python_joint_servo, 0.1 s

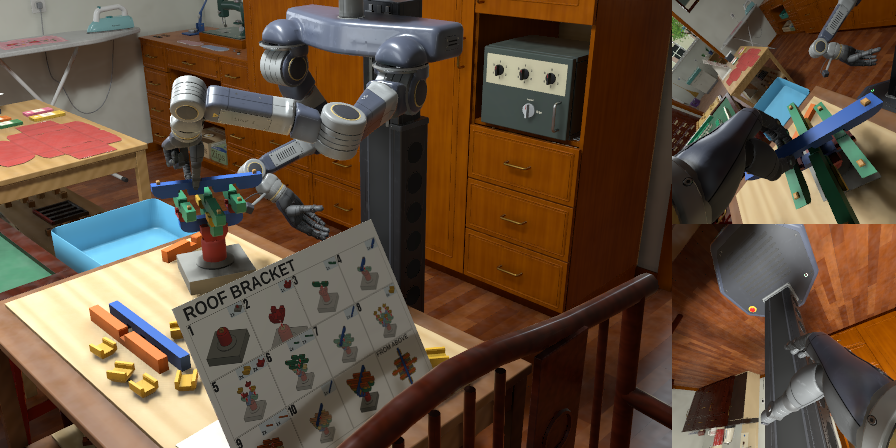R joints -3 -34 9 111 39 -114 77, 85 -82 763, -42 90 -13, -31 -27 -91, 96, tips 15 -12 123, 21 106 124, 4 106 125, -13 107 122, -28 104 102. L joints 16 89 -69 50 112 -95 -72, 546 39 1043, 0 0 -100, 36 93 0, 14, tips 15 -32 124, 24 -61 125, 7 -61 125, -10 -43 56, -22 -42 51. Torso joints 562. Base. Camera 1363 1392 1606, -62 -68 -40, -73 68 -3
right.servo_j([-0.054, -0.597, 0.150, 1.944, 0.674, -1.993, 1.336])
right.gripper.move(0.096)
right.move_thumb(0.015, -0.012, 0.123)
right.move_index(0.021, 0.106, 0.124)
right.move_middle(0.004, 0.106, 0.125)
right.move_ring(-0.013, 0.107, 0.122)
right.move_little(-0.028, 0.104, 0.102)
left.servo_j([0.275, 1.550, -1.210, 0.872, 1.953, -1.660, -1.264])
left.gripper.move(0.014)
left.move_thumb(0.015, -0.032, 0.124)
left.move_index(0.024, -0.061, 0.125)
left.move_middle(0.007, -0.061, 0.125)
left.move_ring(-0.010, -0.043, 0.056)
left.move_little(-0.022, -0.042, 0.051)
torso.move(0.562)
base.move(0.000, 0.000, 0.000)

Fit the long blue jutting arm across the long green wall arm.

left.servo_j([0.271, 1.552, -1.211, 0.863, 1.953, -1.665, -1.265])
left.gripper.move(0.000)
left.move_thumb(0.016, -0.055, 0.116)
left.move_index(0.022, -0.052, 0.122)
left.move_middle(0.005, -0.049, 0.120)
left.move_ring(-0.011, -0.042, 0.056)
left.move_little(-0.021, -0.042, 0.051)
